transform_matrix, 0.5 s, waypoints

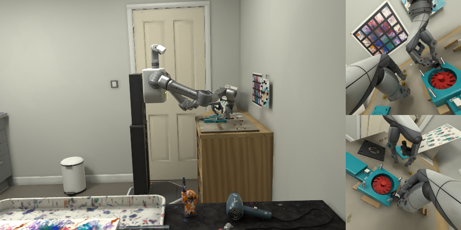R 659 -11 935, 0 -11 -99, 2 99 -11, 6, tips 17 39 134, 27 61 136, 7 62 135, -11 46 60. L 597 94 956, 38 1 -93, -92 -7 -38, 12, tips 15 -30 134, 16 -71 135, 7 -47 80, -11 -44 72. Base. Camera 313 -2492 1437, -5 98 -18, 100 4 -4
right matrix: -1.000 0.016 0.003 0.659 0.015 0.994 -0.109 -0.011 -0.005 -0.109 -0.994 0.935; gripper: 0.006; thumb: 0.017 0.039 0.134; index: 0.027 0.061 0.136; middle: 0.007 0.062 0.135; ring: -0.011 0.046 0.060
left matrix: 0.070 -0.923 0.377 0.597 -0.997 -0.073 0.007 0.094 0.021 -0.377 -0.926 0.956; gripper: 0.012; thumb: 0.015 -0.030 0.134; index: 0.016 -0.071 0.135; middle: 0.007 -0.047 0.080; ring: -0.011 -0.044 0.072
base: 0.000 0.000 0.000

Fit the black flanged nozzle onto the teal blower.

right matrix: -0.999 0.020 0.051 0.659 0.017 0.999 -0.050 -0.013 -0.052 -0.049 -0.997 0.935; gripper: 0.000; thumb: 0.014 0.073 0.118; index: 0.023 0.044 0.129; middle: 0.006 0.047 0.127; ring: -0.011 0.045 0.061
left thumb: 0.015 -0.031 0.134; index: 0.016 -0.070 0.136; ring: -0.011 -0.044 0.070
